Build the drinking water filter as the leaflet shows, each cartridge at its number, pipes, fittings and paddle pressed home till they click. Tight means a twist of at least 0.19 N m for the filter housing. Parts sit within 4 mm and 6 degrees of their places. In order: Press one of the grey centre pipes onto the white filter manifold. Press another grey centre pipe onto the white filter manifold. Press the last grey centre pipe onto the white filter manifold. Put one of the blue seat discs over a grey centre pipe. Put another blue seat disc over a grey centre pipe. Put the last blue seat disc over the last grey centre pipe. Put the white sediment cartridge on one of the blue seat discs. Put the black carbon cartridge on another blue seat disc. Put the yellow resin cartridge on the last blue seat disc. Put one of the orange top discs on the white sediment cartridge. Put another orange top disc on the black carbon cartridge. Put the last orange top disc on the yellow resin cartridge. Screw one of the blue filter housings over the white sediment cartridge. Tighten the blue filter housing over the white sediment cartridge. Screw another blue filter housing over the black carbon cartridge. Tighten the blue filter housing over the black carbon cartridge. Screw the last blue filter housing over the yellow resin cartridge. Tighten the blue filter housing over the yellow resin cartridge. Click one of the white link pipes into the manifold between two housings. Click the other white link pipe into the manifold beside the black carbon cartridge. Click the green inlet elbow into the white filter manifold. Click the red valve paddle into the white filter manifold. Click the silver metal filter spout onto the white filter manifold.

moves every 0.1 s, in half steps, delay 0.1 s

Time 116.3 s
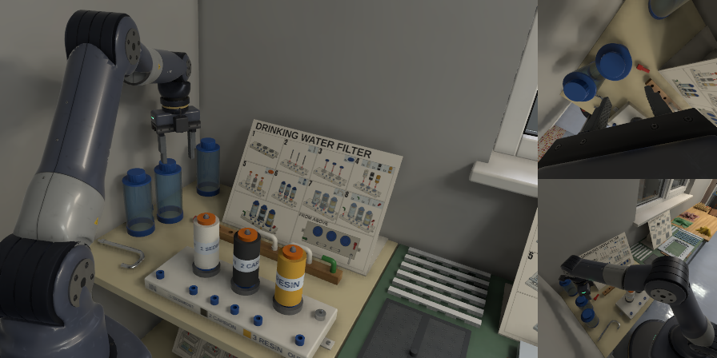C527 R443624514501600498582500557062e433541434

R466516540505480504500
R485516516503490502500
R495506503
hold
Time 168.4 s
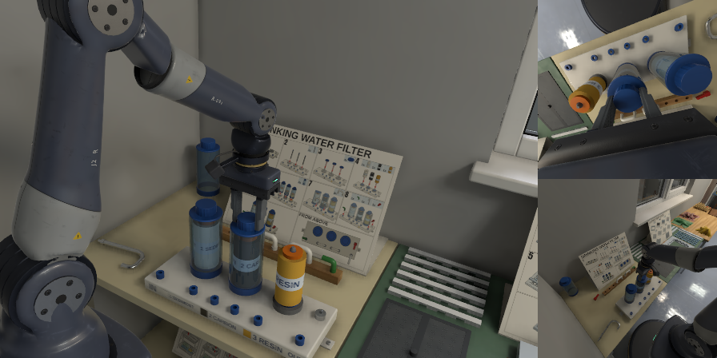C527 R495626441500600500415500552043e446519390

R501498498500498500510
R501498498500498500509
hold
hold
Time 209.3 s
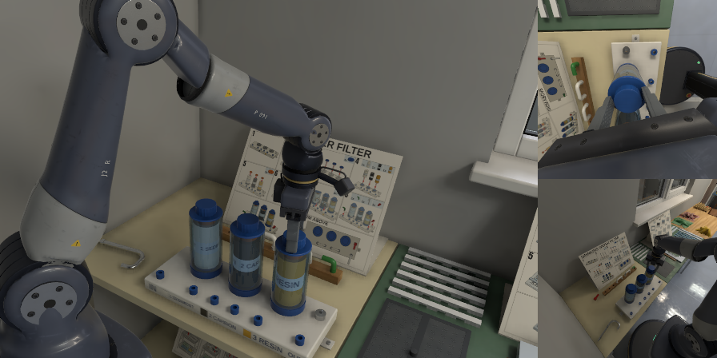C527 R518626427500600500485501401052e457522389

R501498498500382500500
R501498498500384500500
R498500499500384500500
R498500499500384500500
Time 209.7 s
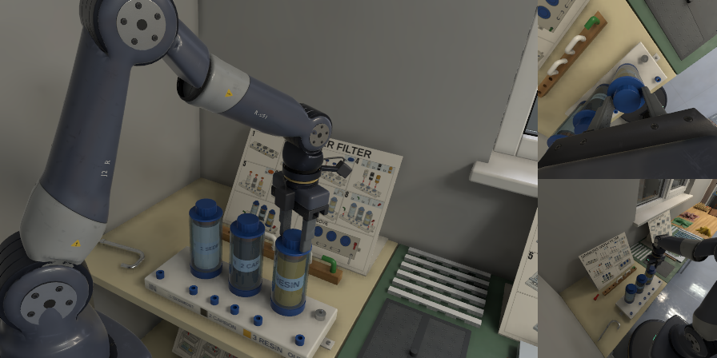C527 R518626427500600501567500426052e457522389

R500500500500384500500
R500500500498392499460
R498498499498432499460
R498498499500478500460
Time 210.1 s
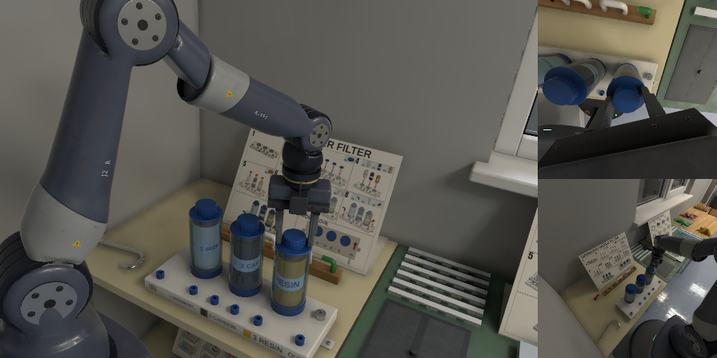C527 R518626427500600500600500499043e457522389

R501498498500496500460
R501498498500508500490
R501498498500546500490
R501498498500586500490
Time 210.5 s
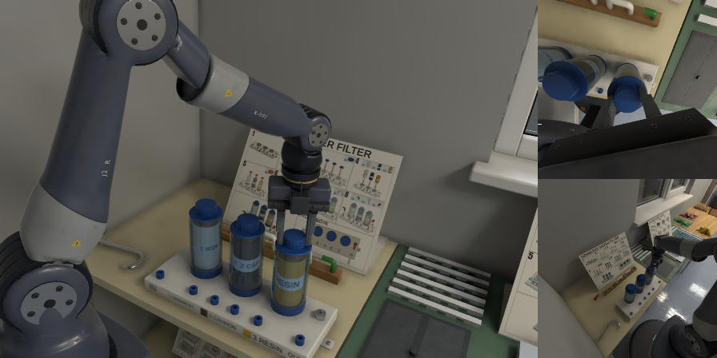C527 R518626427500600500599500487043e457522389

R501498498500604500500
R501498498500610500500
R501498498500610500500
R501498498500610500500
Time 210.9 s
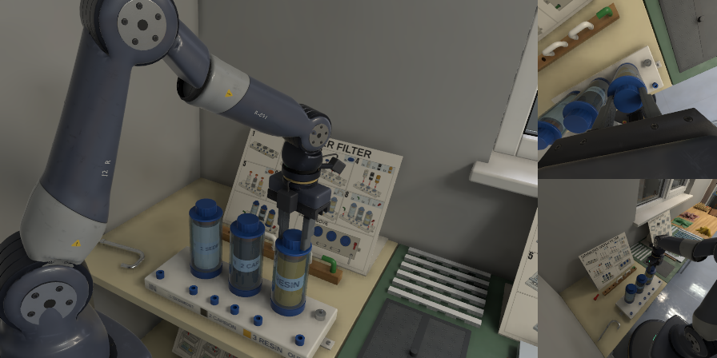C527 R518626427500600500560500420043e457522389

R501498498500608500500
R501498498500610500500
R501498498500610500500
R501498498500608500500
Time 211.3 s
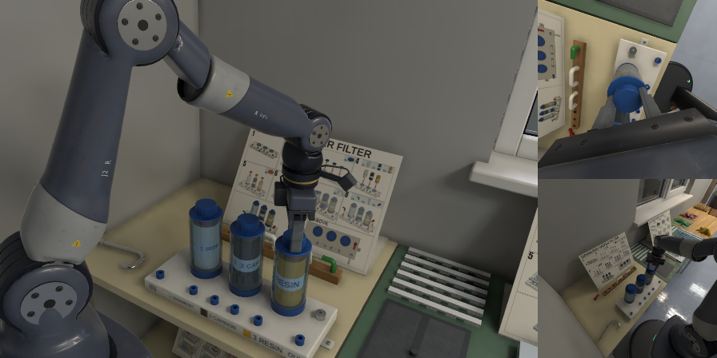C527 R518627427500600500484500401043e457522389

R501498498500608500500
R501498498498610499500
R501498498498610499500
R501498498498606499500
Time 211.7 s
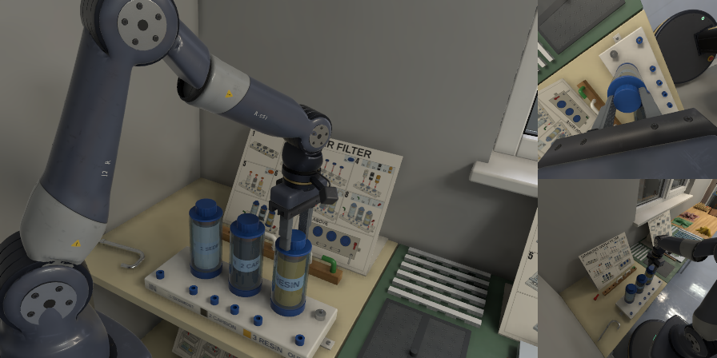C527 R518627427500600500424500435043e457522389

R501498498498586499500
R501498498498564499500
R501498498498556499500
R501498498498554499500
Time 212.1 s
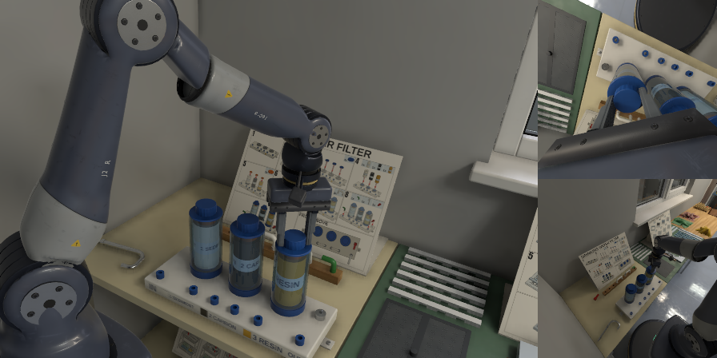C527 R518627427500600501400500494043e457522389

R501498498498554499500
R501498498498550499500
R501498498498532499500
hold
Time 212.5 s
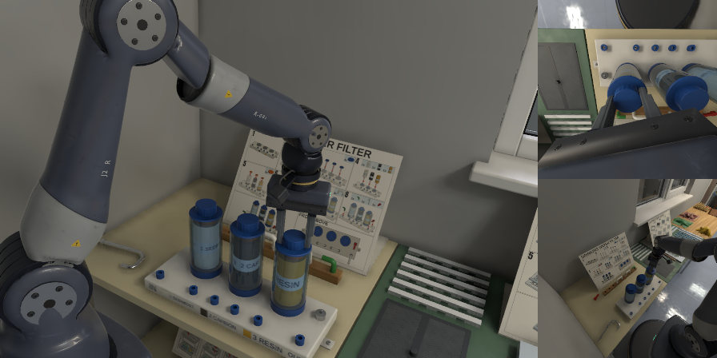C527 R518627427500600501403500525043e457522389

hold
R501498498498502499513
hold
hold
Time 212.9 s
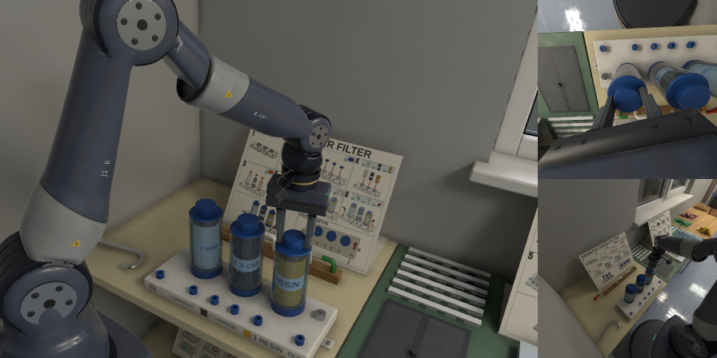C527 R518627427500600500404500527053e457522389

R500500500
R500496500
R498470499
R499446502500496500523
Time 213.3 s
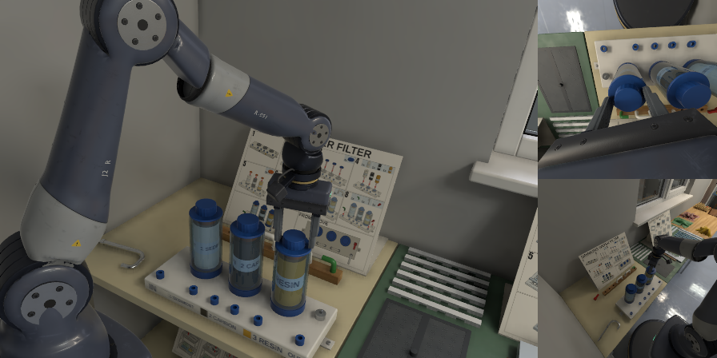C527 R518624427501600500404501528056e456521389

R496454512499482502500
R494474523499464502500
R492490537499440502500
R489498547497424500500
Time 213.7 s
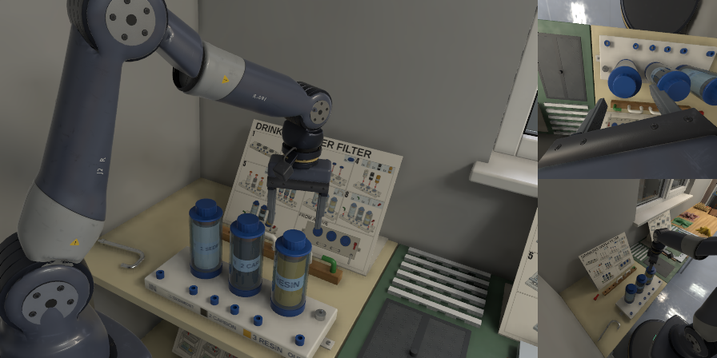C527 R517617432500600499400500501079e454521389

R487500553497418500500
R488500554498416499500
R488500554498414499500
R488498554498414499500
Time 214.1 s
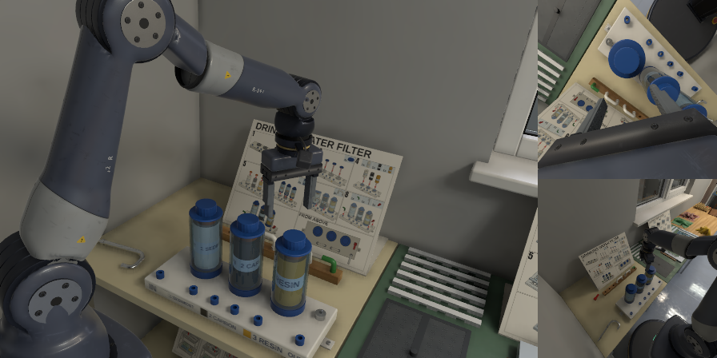C527 R514617443502600498415500448079e455522394

R488498554498416499500
R487500556500414497500
R488500554500416497500
R490498555500416497500
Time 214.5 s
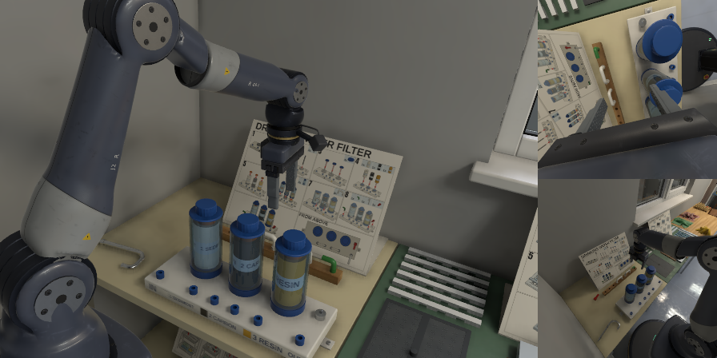C527 R512617455505600498464500407079e455524399

R490498555500414497500
R487500556500414497500
R487504556502414497500
R487512556502416497500
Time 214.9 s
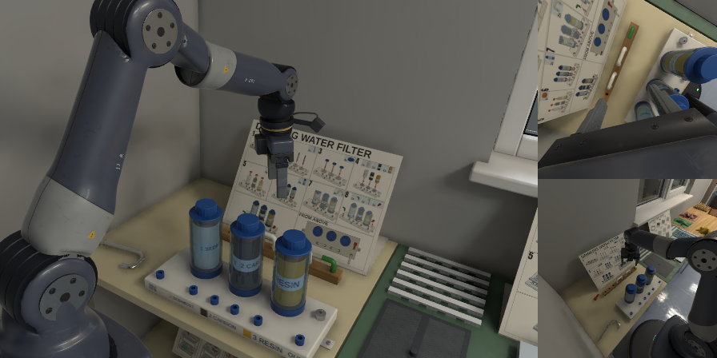C527 R509617468507600502527500404079e455526405

R487536556502416497500
R488564554501418498500
R491590544503434500500
R494604531503454500500
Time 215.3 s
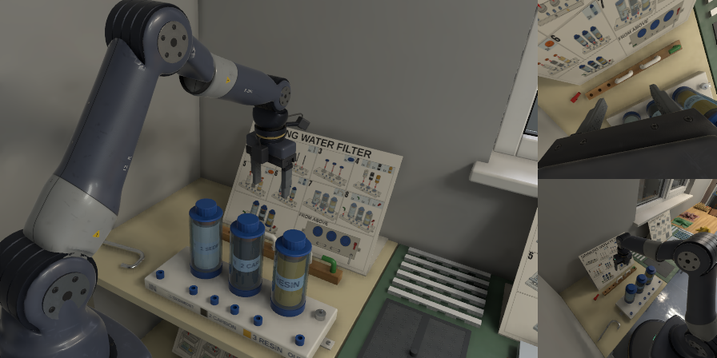C527 R506631481506600508580500441079e458533415

R495606513503474500500
R498598503
R500572497
R500548497
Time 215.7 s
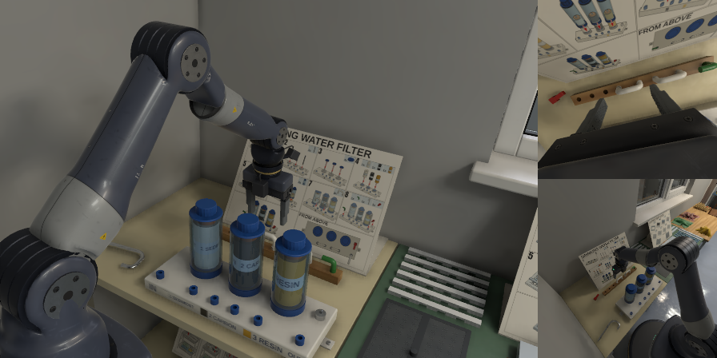C527 R506652483505599509587500450079e464541423

R500520497
hold
hold
hold
hold
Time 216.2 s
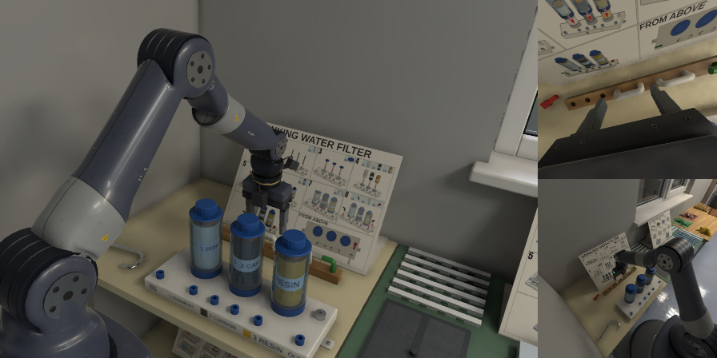C527 R506654483505599509587500450079e464542424

hold
hold
R500496497
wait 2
R498500499
R497504498
R498512496
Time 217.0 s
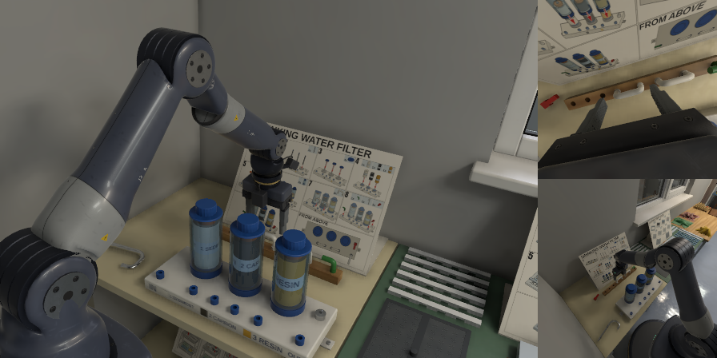C527 R506655483505599509587500450079e464542424

R499526494
R501542496
R500542497
R500532500
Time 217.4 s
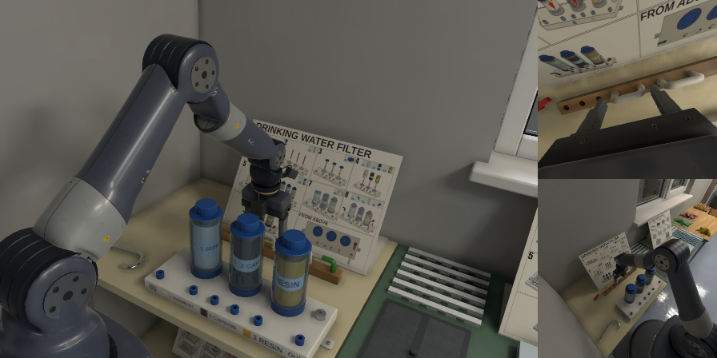C527 R506663482505599509587500450079e466546426

R498516499
R498506499
hold
hold
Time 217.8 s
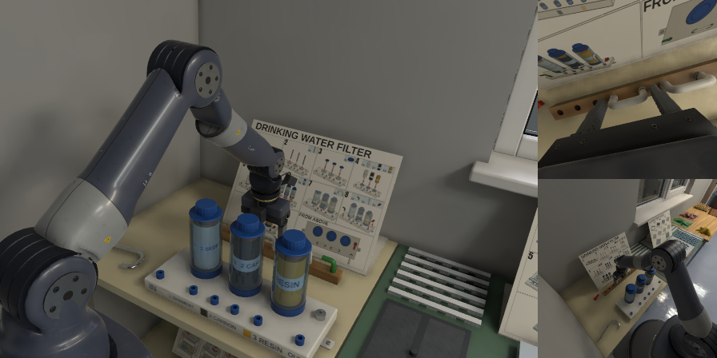C527 R505665482505599509587500450079e467547427

R501498498500500500460
R500498497500500500460
R500498497500500500460
R498498499500500500460
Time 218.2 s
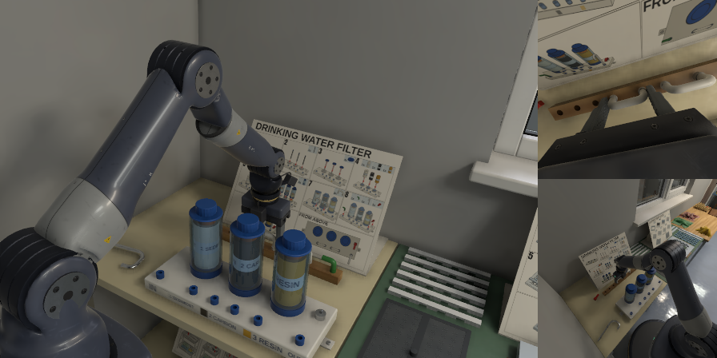C527 R505665482505599509587500450065e467547427

R500498500500500500490
R501498498500500500490
R500498497500500500490
hold
hold
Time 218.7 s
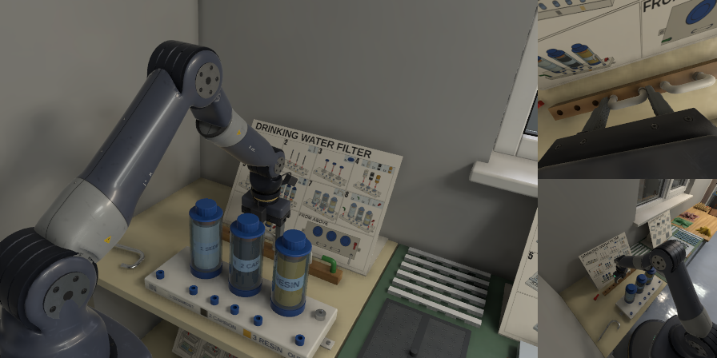C527 R506665482505599509587500450065e467547427

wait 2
R500484500
R500464500
R500434497
R498410496
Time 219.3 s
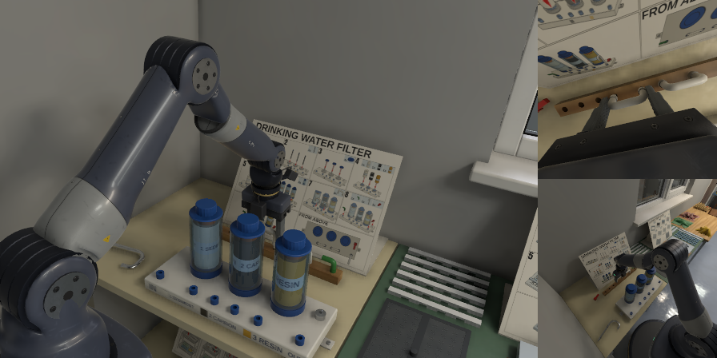C527 R506657482505599509587500450065e465544424

R498394493
R493392489
R482390471
R469394448
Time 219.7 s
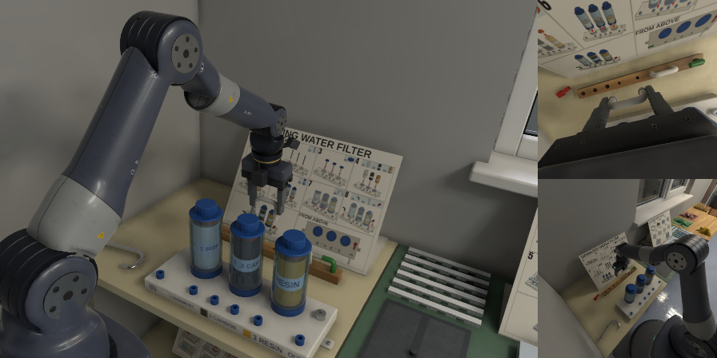C527 R504634479505599509587500450065e458532414

R459402430
R452412419
R446424410
R441438403
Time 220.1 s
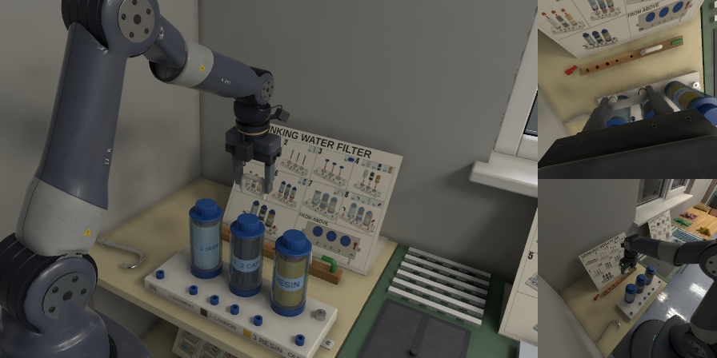C527 R495616465505599510587500450065e448522401

R438464398
R435494395
R438530398
R445560408
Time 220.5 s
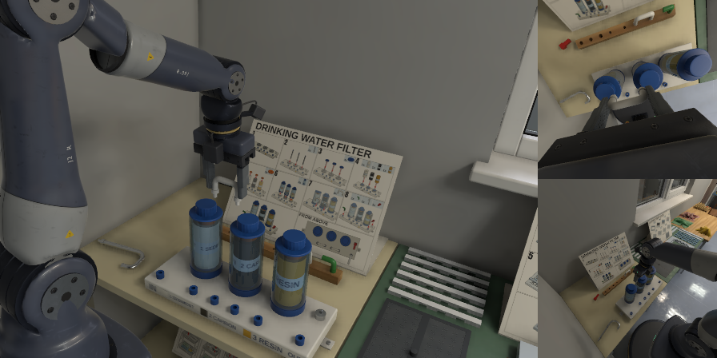C527 R480612441505599510587500450065e431514376

R459584430
R473596456
R488602480
R498602493
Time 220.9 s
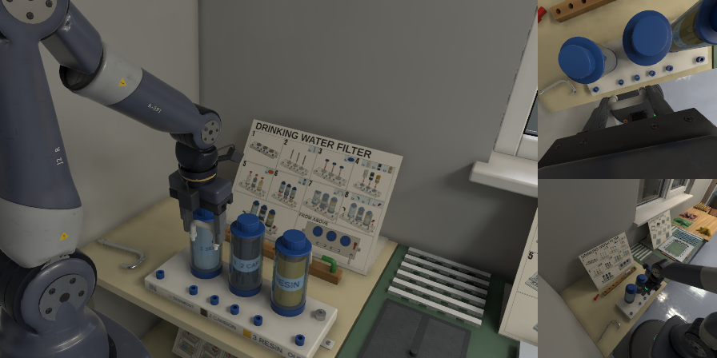C527 R473633430505599509587500450065e433515378

R501596498
R500588500
R500566500
R498540499
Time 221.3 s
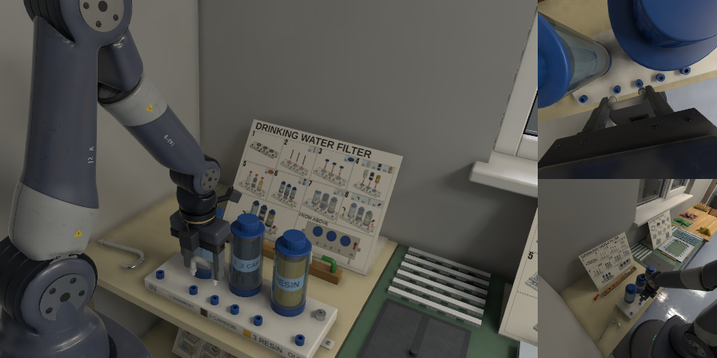C527 R474652430505600509587500450065e445519393

R498516499
R500504500
hold
hold
R501500498
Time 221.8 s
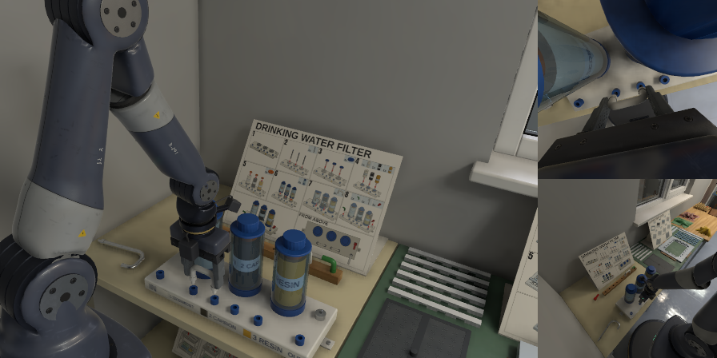C527 R474654430505599509587500450065e446520395

R501504498
R500508497
R498510499
R500512500501500498500
R500512500
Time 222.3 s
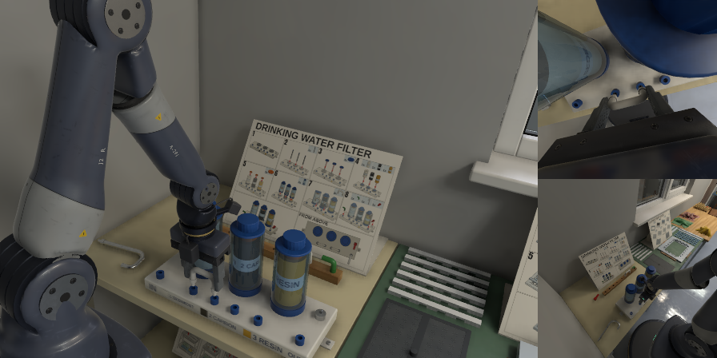C527 R474655430505599509587500450065e447521396

R501510498
R501510498
R498510499
R500510500
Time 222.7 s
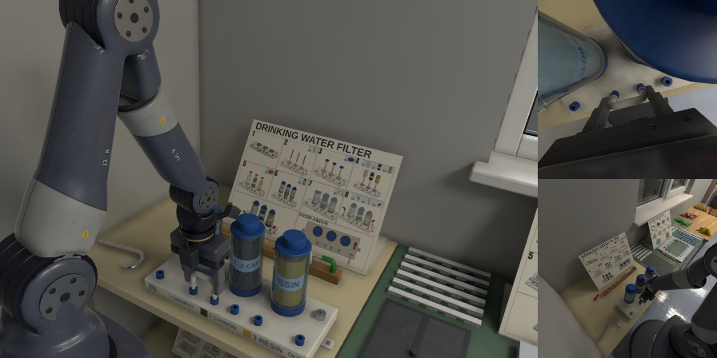C527 R474658430506599509587500450065e449522399

R500510500
R500510500
R498512499
R500518500
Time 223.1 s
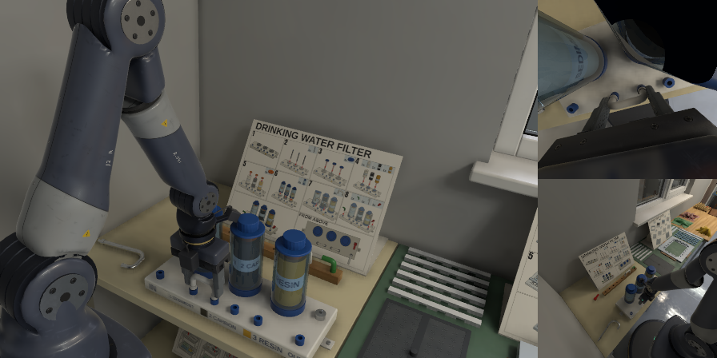C527 R474660430506599509587500450065e450523400

R501522498
R500522500
hold
R502500501500500500500
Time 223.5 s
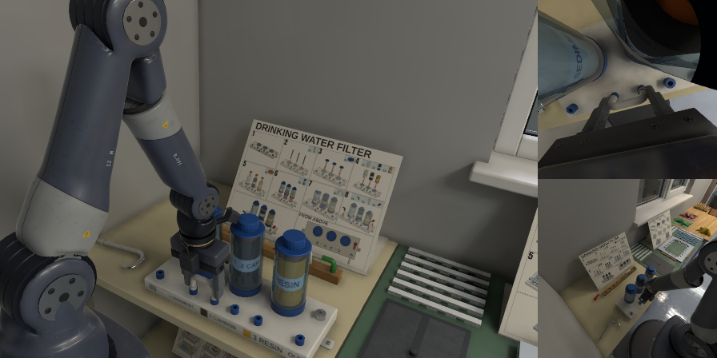C527 R474660430506599510587500450065e451523401

R500500500
hold
hold
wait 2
R500500500500500500514
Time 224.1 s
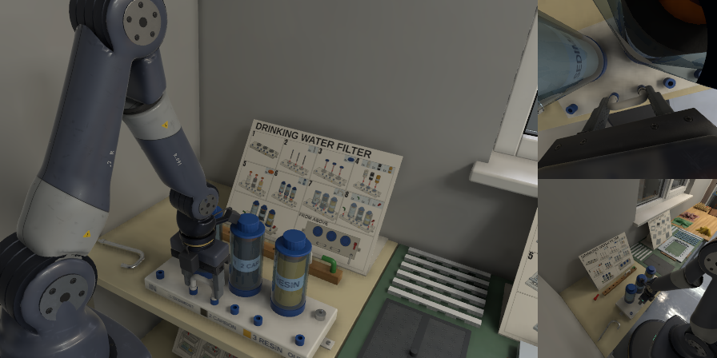C527 R474660430506599510587500450065e451523401

R501500498499500502500
hold
hold
hold
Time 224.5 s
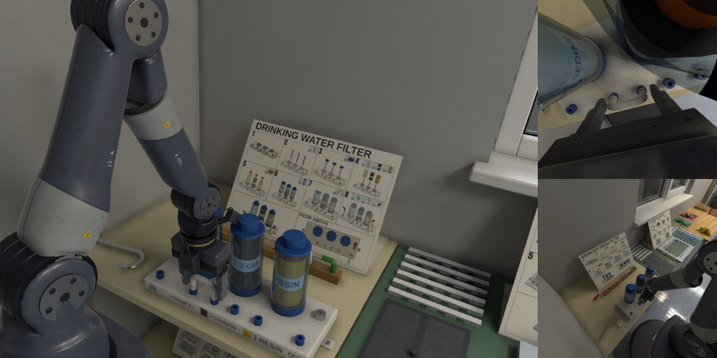C527 R474661430505599509587500450079e451523401

R498490499
R498472499
R498444499
R500412500
R501390498
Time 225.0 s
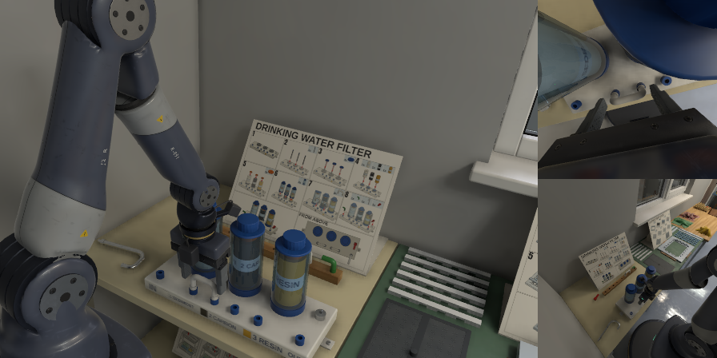C527 R474654430505599510587500450079e446520395

R501384498
R512384507
R527390521
R554410542
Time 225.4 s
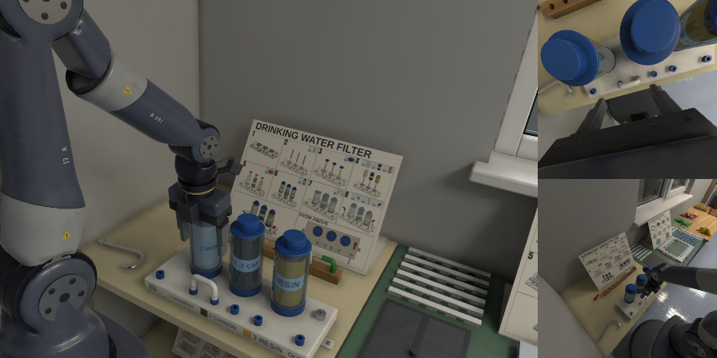C527 R474630431505599510587500450079e431514377

R583440563
R600472576
R607492581
R607506581
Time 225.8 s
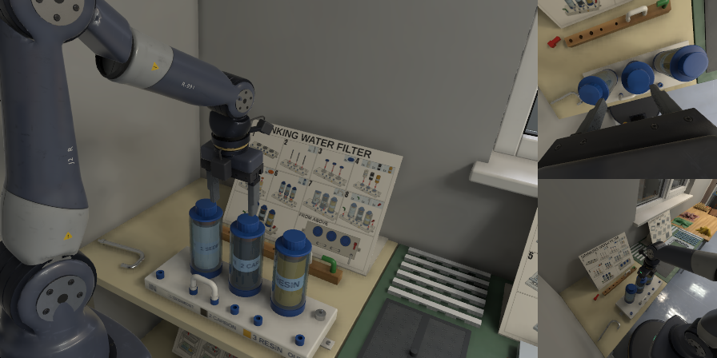C527 R493615445505599509587501450079e442517387

R605518580
R602540577
R596564572
R577586558500500497500
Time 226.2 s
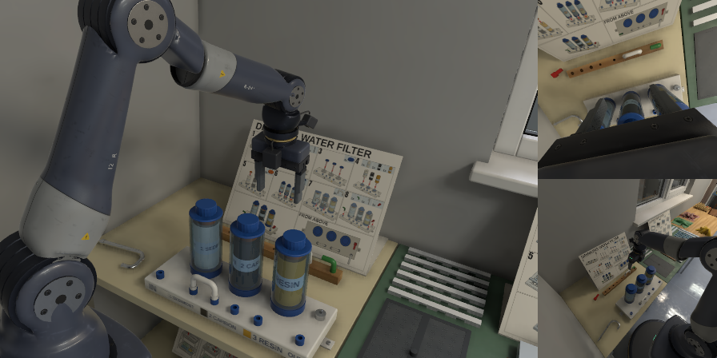C527 R515622462504600509587501450079e461529405

R558602543
R534606524
R515606510
R502586501
